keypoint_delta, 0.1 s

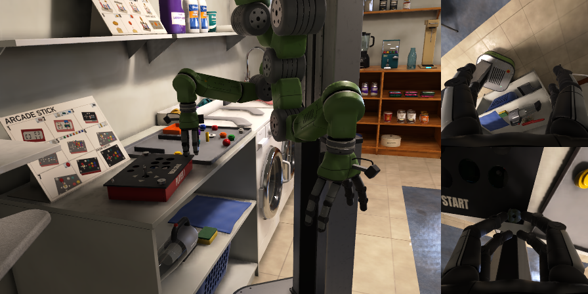R -125 402 1278, 0 100 -1, 1 1 100, 20, tips 18 -18 147, 18 18 146, -18 11 144, -18 -11 144. L 248 401 759, 0 100 0, -81 0 -58, 126, tips 18 74 147, 18 -74 147, -18 -74 147, -18 74 147. Base. Camera 477, -1 29 96, 100 5 0

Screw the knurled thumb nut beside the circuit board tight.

R497500492489500520510499482t500520491i500473487m500481490r500519490 L500500500 B500500500
